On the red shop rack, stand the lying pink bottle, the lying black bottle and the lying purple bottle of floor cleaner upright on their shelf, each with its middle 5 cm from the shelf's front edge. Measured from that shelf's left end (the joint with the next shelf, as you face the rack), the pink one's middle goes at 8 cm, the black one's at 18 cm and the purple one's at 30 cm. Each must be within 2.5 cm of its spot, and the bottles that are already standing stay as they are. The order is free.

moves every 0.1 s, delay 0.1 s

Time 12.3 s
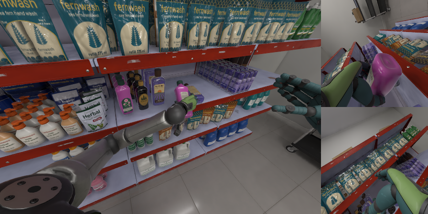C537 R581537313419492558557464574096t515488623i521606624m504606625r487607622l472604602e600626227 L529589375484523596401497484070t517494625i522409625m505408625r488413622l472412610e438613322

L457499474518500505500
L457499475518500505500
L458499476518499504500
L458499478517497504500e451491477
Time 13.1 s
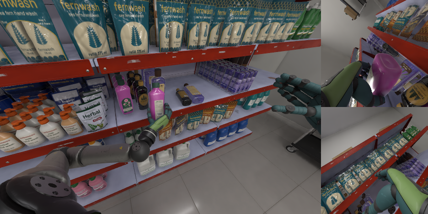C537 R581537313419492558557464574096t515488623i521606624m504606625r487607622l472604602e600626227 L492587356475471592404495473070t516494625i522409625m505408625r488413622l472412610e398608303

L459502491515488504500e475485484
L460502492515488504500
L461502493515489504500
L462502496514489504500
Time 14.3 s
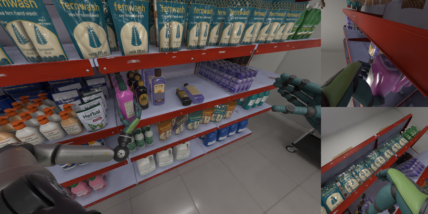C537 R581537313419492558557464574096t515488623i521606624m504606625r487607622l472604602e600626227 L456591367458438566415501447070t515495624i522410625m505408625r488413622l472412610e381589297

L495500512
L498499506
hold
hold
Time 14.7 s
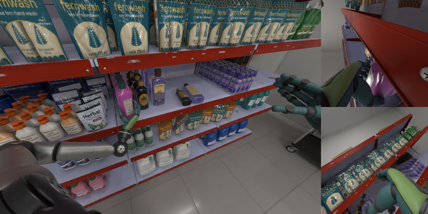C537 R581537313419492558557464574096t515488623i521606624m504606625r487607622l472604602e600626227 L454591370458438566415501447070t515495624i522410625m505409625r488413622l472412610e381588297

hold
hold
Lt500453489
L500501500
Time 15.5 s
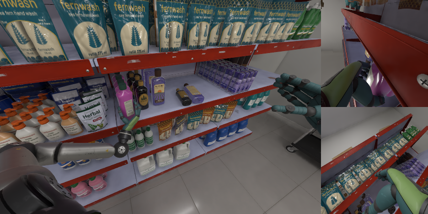C537 R581537313419492558557464574096t515488623i521606624m504606625r487607622l472604602e600626227 L455593370458438566415501447070t515495624i522410625m505409625r488413622l472412610e381590297

L500504500
L500504500
L500504500
L500504500
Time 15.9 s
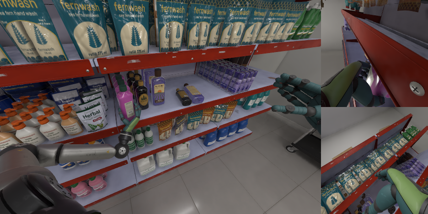C537 R581537313419492558557464574096t515488623i521606624m504606625r487607622l472604602e600626227 L455596370458438566415501447070t515495624i522410625m505409625r488413622l472412610e382591297

L500504500
L500498500
hold
hold
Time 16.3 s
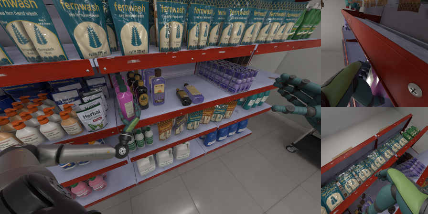C537 R581537313419492558557464574096t515488623i521606624m504606625r487607622l472604602e600626227 L455596370458439567415501447070t515495624i521410625m504409625r488413622l472412610e382591297

hold
hold
hold
L500500500t500473497i499515500m500509499r500504500
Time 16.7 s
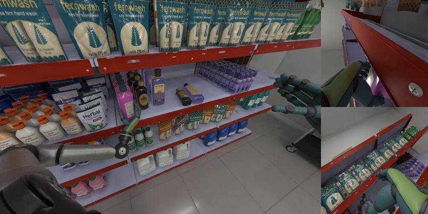C537 R581537313419492558557464574096t515488623i521606624m504606625r487607622l472604602e600626227 L455596370458438566415501447070t515495624i521410625m504409625r488413622l472412610e382591297

Lt500497500i500501500m500501500r500501500
Lt500501500i500499500m500499500r500499500l500499500
Lt499500500i500498500m500498500r500498500l500498499
Lt499500500i500498500m500498500r500497500l500497499
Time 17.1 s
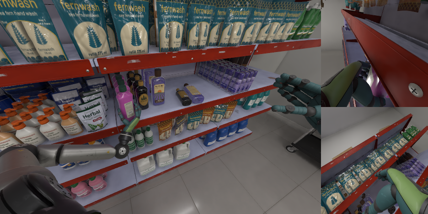C537 R581537313419492558557464574096t515488623i521606624m504606625r487607622l472604602e600626227 L455596370458438566415501447077t516499624i521407625m504407625r488412622l472412610e382591297

Lt499500500i500498500m500498500r500497500
Lt499507499i500493500m500493500r500492500l500492497
Lt499512499i500490500m500490500r500489500l500489495
Lt500508500i500494500m500493500r500492500l500492496
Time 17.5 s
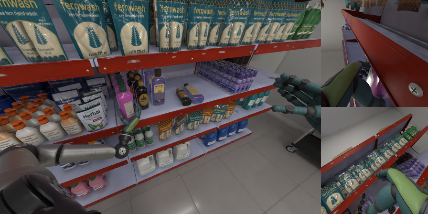C537 R581537313419492558557464574096t515488623i521606624m504606625r487607622l472604602e600626227 L455595370458438566415501447091t515506624i522399625m504400625r488403622l473405607e382591297

Lt500501501i499500500m500499500
Li499503500m500502500
Lm500503500
L501500499i500501500
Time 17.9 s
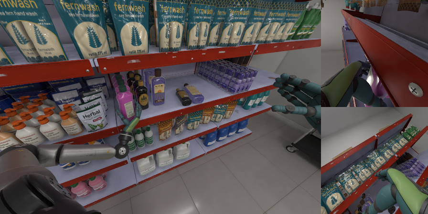C537 R581537313419492558557464574096t515488623i521606624m504606625r487607622l472604602e600626227 L455596370458438566415501447092t515507624i521400625m504399625r488400622l473404606e382591297

L501499499t500499500
L502499497
L504499493
L508498487
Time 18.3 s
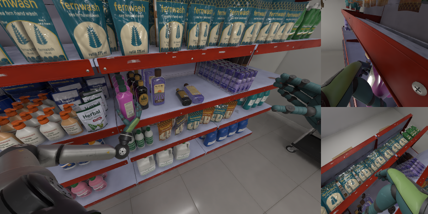C537 R581537313419492558557464574096t515488623i521606624m504606625r487607622l472604602e600626227 L456595369458438566415501447091t515506625i521400625m504400625r488400622l473404606e382592296

L513498480
L517498476499500499500
L522497475498500498500
L528497479494500497500t500505499i500495499m500495500r500495500l499493497
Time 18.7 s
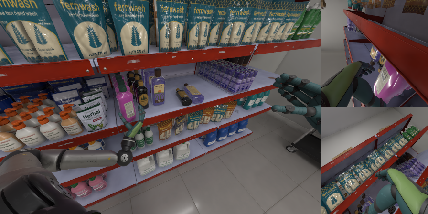C537 R581537313419492558557464574096t515488623i521606624m504606625r487607622l472604602e600626227 L463594359457440568415501447091t515506624i521400625m504400625r488400622l473404606e385599295

L533497488490500495500t500506499i500494499m500494500r500493500
L537498495486500493500t500505499l499493496e533538504
L539498500484500492500e542538507
L541498503482500492500e549537509
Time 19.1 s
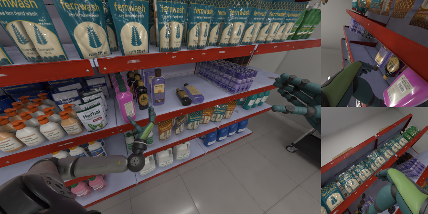C537 R581537313419492558557464574096t515488623i521606624m504606625r487607622l472604602e600626227 L479594356451459577416499446096t515512623i521394624m504394625r487393622l472399604e399615296

L541498505482500491500
L540497505482501491500
L541497505482501491500
L541498505482501491500
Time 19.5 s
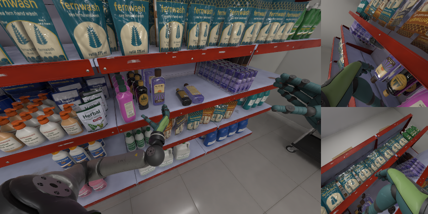C537 R581537313419492558557464574096t515488623i521606624m504606625r487607622l472604602e600626227 L497594359448489585415495447096t515512623i521394624m504394625r487393622l473399604e425628300

L540498506481501491500
L538498509482501491500
L536498515482502491500
L533498521482504491500e542491514
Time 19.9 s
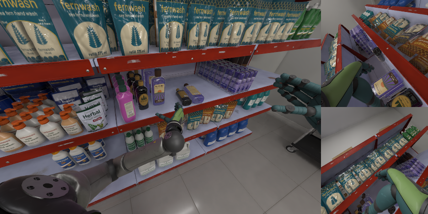C537 R581537313419492558557464574096t515488623i521606624m504606625r487607622l472604602e600626227 L514594363450520584413492451096t515512623i521394624m504394625r488393622l473399604e451630304

L529498526482505490500
L527498530483506491500e526482520
L527498532483506491500e518476525
L526498534482506491500e514473526
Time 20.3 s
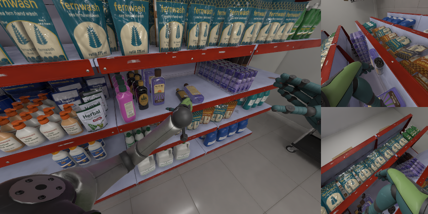C537 R581537313419492558557464574096t515488623i521606624m504606625r487607622l472604602e600626227 L528594375461548578409492460096t515512623i521394624m504394625r488393622l473399604e464622313

L526498534482507491500e511471526
L526498534483507490500e507468527
L525498535483506490500e510468523
L524499533483505491500e510468521
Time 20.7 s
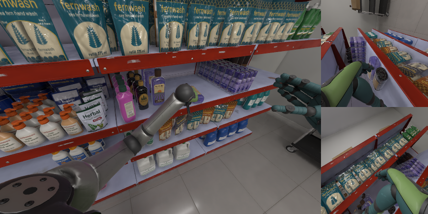C537 R581537313419492558557464574096t515488623i521606624m504606625r487607622l472604602e600626227 L541594389476572565405495471096t515512623i521394624m504394625r488393622l473399604e469608324

L523499530485505492500e509468518
L517500526488504493500e507472514
L512500519491503495500e504479510
L506501512495502497500e501488506
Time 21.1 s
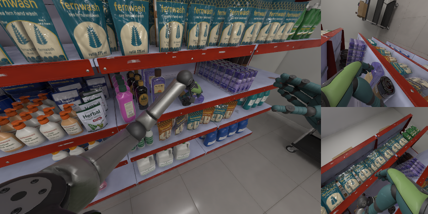C537 R581537313419492558557464574096t515488623i521606624m504606625r487607622l472604602e600626227 L550594399488586550403499477096t515512623i521394624m504394625r488393622l473399604e473596331

Le499496502
hold
hold
hold
hold
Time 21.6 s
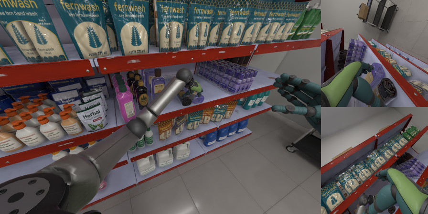C537 R581537313419492558557464574096t515488623i521606624m504606625r487607622l472604602e600626227 L550595400489586549402500478096t515512623i521394624m504394625r488393622l473399604e473595331

L499501504t500493501i500505501m500505500r500505500l500505502
L498503508i500510501m500510500r500511500
L496505513501500500500t500493501i500507501m500505500
L494506517i500504500m500505500r500504499
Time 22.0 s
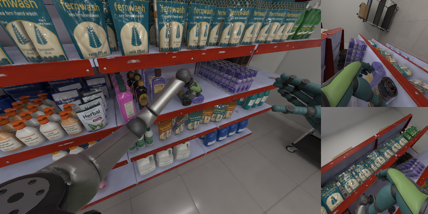C537 R581537313419492558557464574096t515488623i521606624m504606625r487607622l472604602e600626227 L549596404489586549402500478088t515506624i521403626m504402625r488403622l473407608e473594332

L493507520501501500500r500501500
L493507521502501500500
L494507520t500499499
L494508520501500500500t500495501i500504500m500503500
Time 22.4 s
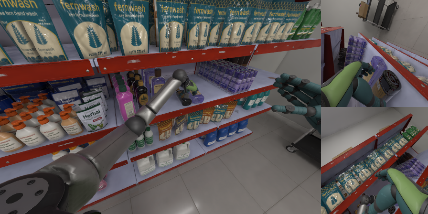C537 R581537313419492558557464574096t515488623i521606624m504606625r487607622l472604602e600626227 L546599413489585551402500479084t515503624i521405626m504404625r488404622l473407608e472592333

L495510518t500499500i501500500m500501500
L495511516501500500500i500499500
L496512514i500498500
L497513513
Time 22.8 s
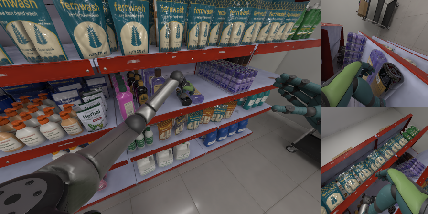C537 R581537313419492558557464574096t515488623i521606624m504606625r487607622l472604602e600626227 L544604420489585552402501479081t515502625i521407626m504405625r488404622l473407608e473590334

L498515512
L499514511t500498500i500500499m500503500r500502500l499504501
L499512509t500492500i500506499m500508500r500507500l499509501
L500510506t500488500i500511500m500512500r500511500l499512501
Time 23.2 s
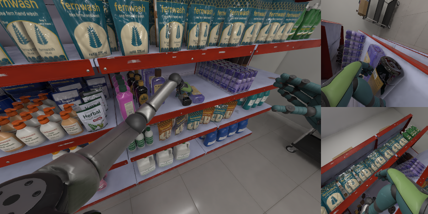C537 R581537313419492558557464574096t515488623i521606624m504606625r487607622l472604602e600626227 L543609425490585552402502479074t515499625i521409625m504411625r488406622l473413610e474589334

L500506503t500489500i500513500m500499500r500511500l500509499
Lt500493500i500504500m500501500l500498500
Lt501473499i500511500m501506500l500495500
L500504500t503456492i500521498m501512498
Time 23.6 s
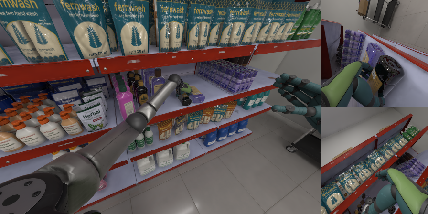C537 R581537313419492558557464574096t515488623i521606624m504606625r487607622l472604602e600626227 L543609426490585552402501479068t514496624i521413625m504413625r488417622l473416610e474589334

L500504500t504451489i500525497m501514498
Lt505452488i500527496m500517497r500501500l500501500
Li499528496m500518497r500507499l500503500
hold
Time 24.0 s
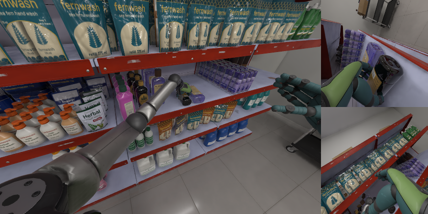C537 R581537313419492558557464574096t515488623i521606624m504606625r487607622l472604602e600626227 L543609426490585552402501479064t514492625i521413625m504413625r488418622l473417609e474589334

Lr500507499
hold
hold
L499501499500500501500
L499497498501500501500
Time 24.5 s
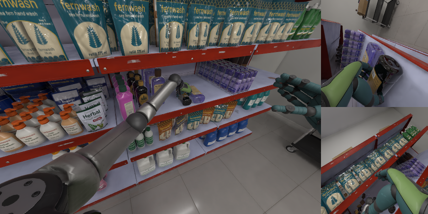C537 R581537313419492558557464574096t515488623i521606624m504606625r487607622l472604602e600626227 L543609425489584553402500479064t515492625i520413625m503413625r487419622l473419609e474588334

L498491497502500500500
L498485495504500500500
L500481488506500500500t500454488i500529496r501505500
L501481480507500501500
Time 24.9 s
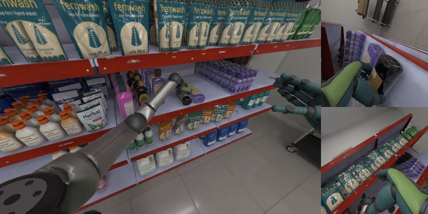C537 R581537313419492558557464574096t515488623i521606624m504606625r487607622l472604602e600626227 L543605423489581557402501479063t518492625i520413625m503414625r487421621l473419609e471591333

L502482475509500502500t499454488r500503500
L503484472509500503500
L502489477507500502500
L501492485505500501500t498453488i500528496m501516497
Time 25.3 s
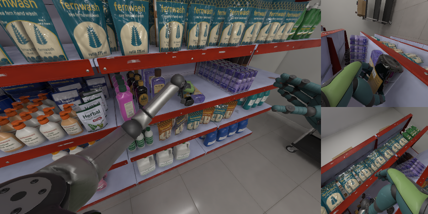C537 R581537313419492558557464574096t515488623i521606624m504606625r487607622l472604602e600626227 L543598413487573567402501480063t518492625i521414625m503414625r487421622l473419609e466598331

L501495492503500501500
hold
Lr501505499
hold
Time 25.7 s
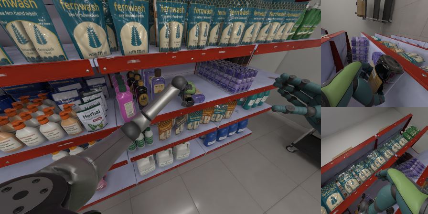C537 R581537313419492558557464574096t515488623i521606624m504606625r487607622l472604602e600626227 L543597411486571569402500479063t516492625i521414625m504414625r488420622l473419609e466599331

hold
hold
L499498493501501500500t499454488
L498498485504501501500
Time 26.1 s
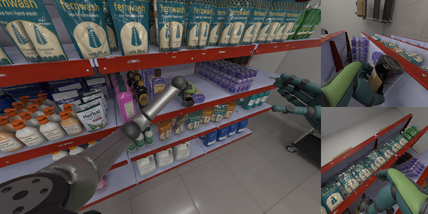C537 R581537313419492558557464574096t515488623i521606624m504606625r487607622l472604602e600626227 L543597410486571569402501480063t516492625i521414625m504414625r488420621l473419609e465600330

L497498472508501503500
L496498461510502504500
L495498454512503504500
L492497451514503504500
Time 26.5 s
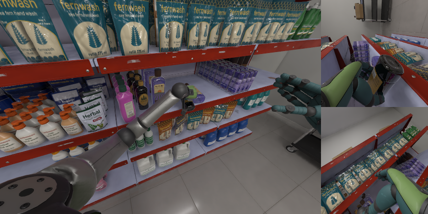C537 R581537313419492558557464574096t515488623i521606624m504606625r487607622l472604602e600626227 L541596395486559580401499483063t516492625i521414625m504414625r488420621l473419609e458608326

L489497455514503504500
L484496462515502505500
L479495470516502504500
L476495475517503504500
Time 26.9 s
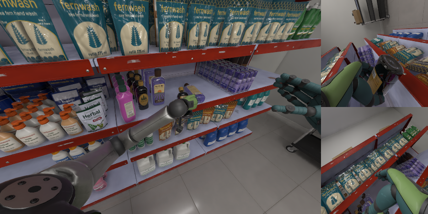C537 R581537313419492558557464574096t515488623i521606624m504606625r487607622l472604602e600626227 L535594378486538591401497487063t516492625i522414625m504414625r488420621l473419609e446615321

L474495478517503504500
L473494479517502504500t498454488
L473494480517502503500
L473495481517501503500
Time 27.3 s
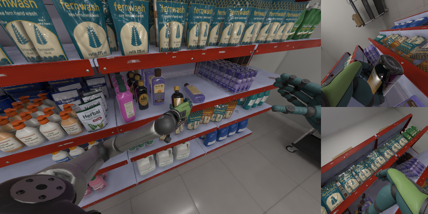C537 R581537313419492558557464574096t515488623i521606624m504606625r487607622l472604602e600626227 L523591369489512599401495490063t515492625i522414625m504414625r488420621l473419609e429618315

L473496484517499504500
L474498487516497504500
L474500491515494504500
L473501494515491504500
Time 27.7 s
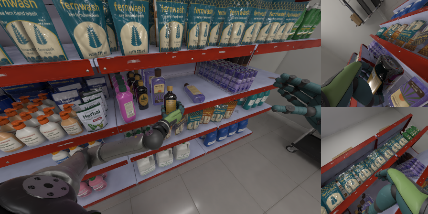C537 R581537313419492558557464574096t515488623i521606624m504606625r487607622l472604602e600626227 L511589363485487598402492484063t515492625i522414625m504414625r488420621l473419609e416618307

L474502496515490503500
L473502496515490503500
L473502496515490504500e483499486
L473502497514490504500e484497489
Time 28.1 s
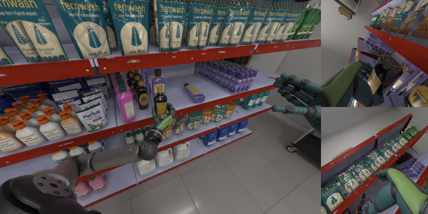C537 R581537313419492558557464574096t515488623i521606624m504606625r487607622l472604602e600626227 L499590361472465589406493468063t515492625i522414625m504413625r488420621l473419609e408619300

L475502501512491503500e486496491
L477501505511492502500e487494494
L481501513508495502500
L484502521504497501500t501454488
